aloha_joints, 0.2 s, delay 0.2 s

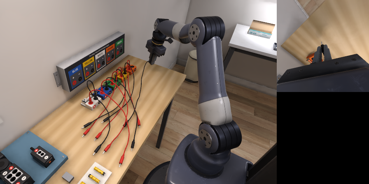R joints 40 44 58 6 72 -114, 514 -355 76, 14 1 -99, -94 30 -13, 10. Torso joints 361. Base. Camera 146 486 625, 35 -67 -66, -86 -51 7
[0.702, 0.768, 1.018, 0.102, 1.259, -1.993, 0.09, 0.361, 0.000, 0.000, 0.000]

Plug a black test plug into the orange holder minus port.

[0.739, 0.896, 0.806, 0.363, 1.466, -1.941, 0.00, 0.361, 0.000, 0.000, 0.000]
